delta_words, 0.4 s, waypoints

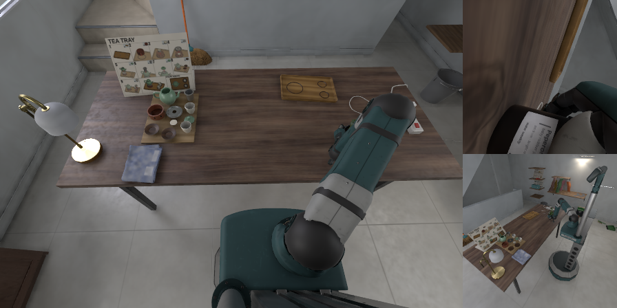R 586 805 557, 86 46 19, -22 0 98, 70, tips 16 7 124, 21 91 126, 4 93 125. Base. Head 0 60. Camera 848, 0 87 50, 100 0 0

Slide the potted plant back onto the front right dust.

R left 143 away 80 ccw 15 close 15t500515499i500492500m500493500 B500500500
